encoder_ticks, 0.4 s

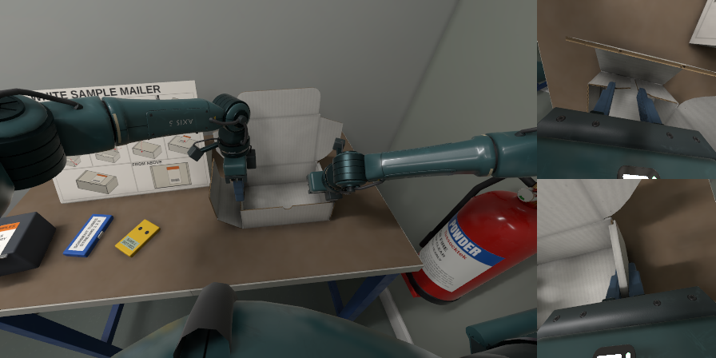R joints 87 53 -114 111 -139 58 -96, 511 -250 833, 55 -6 -83, -10 -100 1, 9. L joints 94 2 -110 64 -75 76 -37, 507 -22 879, -6 1 -100, 99 -11 -6, 39. Torso joints 375. Base. Head -11 45. Camera 108 -16 1306, 70 -14 -70, -20 -98 0
3038,2654,749,3315,467,2708,958,9,3116,2065,799,2779,1200,2917,1628,39,375,0,0,2048,1918,2557

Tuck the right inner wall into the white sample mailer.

3025,2658,750,3317,433,2693,975,0,3107,2063,793,2775,1194,2907,1626,40,375,0,0,2048,1918,2557
